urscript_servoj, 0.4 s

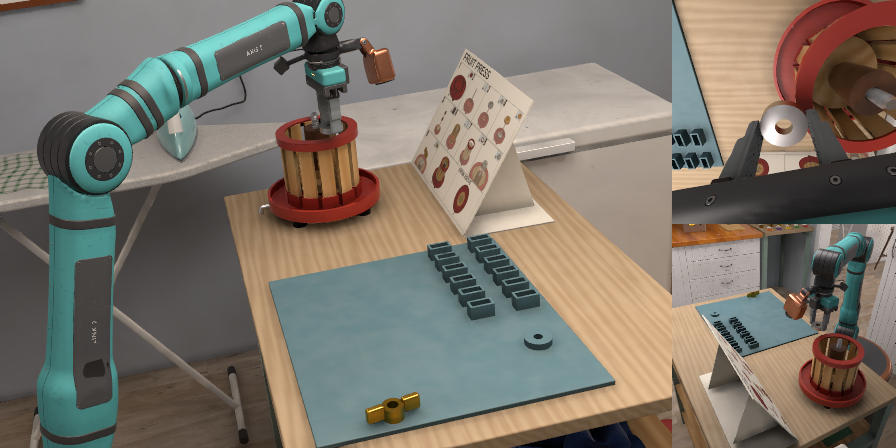R joints -40 10 74 0 95 24, 596 441 228, 0 -1 -100, -27 96 -1, 47. Base. Camera 486 -1265 820, 5 90 -43, 99 -11 -11
servoj([-0.6915, 0.1760, 1.2995, -0.0079, 1.6629, 0.4210])
rq_move(146)
set_base([0.000, 0.000, 0.0000])

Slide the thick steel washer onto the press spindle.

servoj([-0.8103, 0.2722, 1.1325, 0.0037, 1.7308, 0.5190])
rq_move(169)
